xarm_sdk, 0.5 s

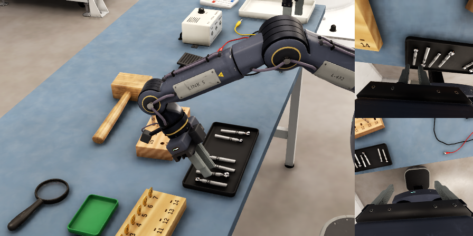R 375 39 291, 0 0 -100, 0 -100 0, 110. L 455 442 57, -54 -8 -84, 14 -99 0, 22. Camera 60 1336 872, 38 -73 -56, -90 -44 -5
right.set_servo_cartesian([375.1, 38.7, 290.7, 179.9, 0.1, 0.0])
right.set_gripper_position(850)
left.set_servo_cartesian([454.8, 442.0, 56.7, 179.9, 33.2, 7.9])
left.set_gripper_position(170)

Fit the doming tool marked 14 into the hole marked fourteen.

right.set_servo_cartesian([375.1, 38.6, 290.7, 180.0, 0.1, 0.0])
left.set_servo_cartesian([452.1, 440.4, 36.4, 179.9, 33.8, 7.9])
